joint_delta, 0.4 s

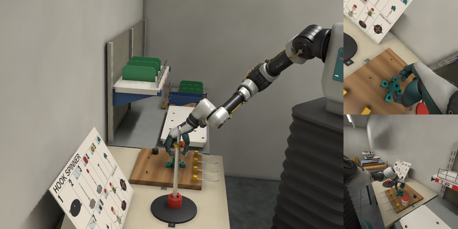R joints -28 49 97 11 -44 63, 317 -524 72, 0 1 -100, 81 -59 -1, 40, tips 15 19 124, 24 74 125, 7 74 125, -10 40 66, -22 39 59. Torso joints 449. Base. Camera 1223 509 764, -60 -72 -35, -78 62 6

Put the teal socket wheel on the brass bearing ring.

R515480485489502482501t500499500i500501500m500501500r500500500l500500500 B500500500
